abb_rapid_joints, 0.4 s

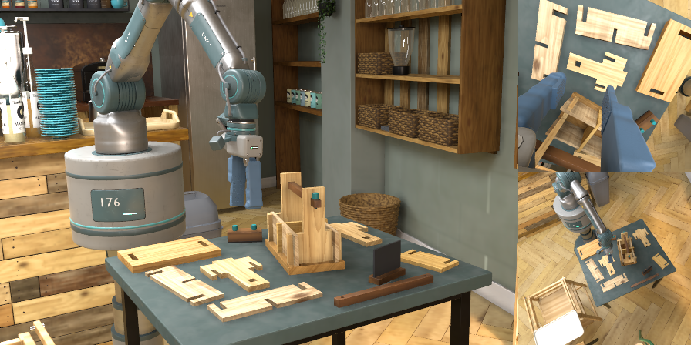R joints -37 42 95 -7 44 -75, 513 330 164, 4 -8 -100, -89 -45 0, 60. Torso joints 260. Base. Camera 1812 314 481, -98 5 -19, 6 100 -3
MoveAbsJ [-36.5,42.0,95.1,-7.4,43.8,-74.9], vmax, fine, tool0;
g_MoveTo 60.0;
Set_torso [259.7];
Set_base [0.0,0.0,0.0];

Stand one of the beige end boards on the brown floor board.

MoveAbsJ [-35.6,44.4,93.2,-8.8,43.3,-97.6], vmax, fine, tool0;
Set_base [0.1,-0.1,0.0];
